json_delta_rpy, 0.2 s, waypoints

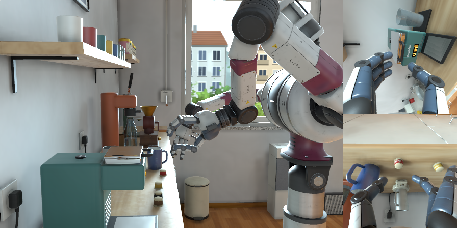R 475 -477 118, 44 4 -90, -9 100 0, 55, tips 0 -38 145, 23 101 131, 0 35 147, -23 101 131. L 496 77 302, 92 2 -40, -40 -3 -92, 34, tips 0 27 144, 23 -25 146, 0 -25 146, -23 -25 146. Camera 547 1019 497, -4 -99 -12, -100 4 0

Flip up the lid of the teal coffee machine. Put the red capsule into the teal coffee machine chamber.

{"right": {"position": {"x": 11.7, "y": 0.3, "z": -20.0}, "rotation": {"roll": -0.2, "pitch": 0.2, "yaw": 0.0}, "grip": 0.44, "thumb": {"thumb_x": 0.0, "thumb_y": -0.6, "thumb_z": 0.3}, "index": {"index_x": 0.0, "index_y": 2.3, "index_z": -2.3}, "middle": {"middle_x": 0.0, "middle_y": 0.9, "middle_z": 0.0}, "ring": {"ring_x": 0.0, "ring_y": 2.3, "ring_z": -2.3}}, "left": {"position": {"x": 9.2, "y": 6.5, "z": -15.7}, "rotation": {"roll": 1.2, "pitch": -1.3, "yaw": -1.9}, "grip": 0.32, "thumb": {"thumb_x": 0.0, "thumb_y": 2.7, "thumb_z": 0.9}, "index": {"index_x": 0.0, "index_y": -3.7, "index_z": 0.8}, "middle": {"middle_x": 0.0, "middle_y": -3.7, "middle_z": 0.8}, "ring": {"ring_x": 0.0, "ring_y": -3.7, "ring_z": 0.8}}}
